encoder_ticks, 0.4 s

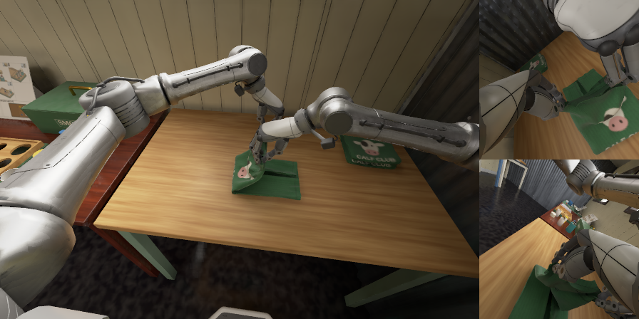R joints 68 54 -63 120 96 -45 -16, 549 -11 174, 0 21 -98, 1 98 21, 0, tips 18 47 132, 26 62 135, 6 60 134, -11 56 132. L joints 79 31 -61 80 97 -73 -30, 690 -14 173, -1 13 -99, 1 99 13, 0, tips 20 -55 130, 24 -66 137, 6 -59 134, -11 -56 131. Torso joints 693. Base. Head 7 46. Camera 137 9 592, 69 8 -72, 12 -99 0
2826,2661,1326,3410,3143,1539,1867,0,18,47,132,26,62,135,6,60,134,-11,56,132,2950,2405,1355,2958,3153,1221,1711,0,20,-55,130,24,-66,137,6,-59,134,-11,-56,131,693,0,0,2048,2126,2569

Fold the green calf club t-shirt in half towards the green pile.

2778,2689,1336,3408,3171,1552,1797,0,20,71,120,22,45,128,6,54,131,-12,56,132,2950,2367,1326,2933,3133,1252,1718,1,20,-72,121,21,-42,127,6,-53,131,-11,-56,131,692,0,0,2048,2126,2569
